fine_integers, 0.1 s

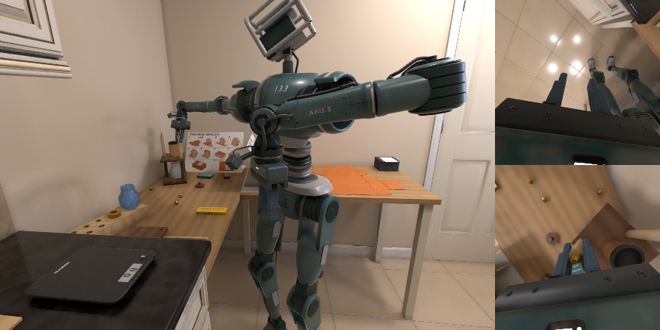R 154 -773 273, 30 16 -94, 49 -87 1, 19. L 371 272 271, -1 0 -100, -35 -94 0, 37. Base. Camera 727 672 536, -58 -77 -28, -79 61 -3
15374,-77318,27256,-29141,-7703,-5156,1887,37061,27208,27106,-30898,5501,130,3686,0,0,0

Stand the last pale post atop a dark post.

15375,-77328,26695,-29144,-7709,-5162,0,37073,27220,27096,-30899,5502,128,3686,14,16,0
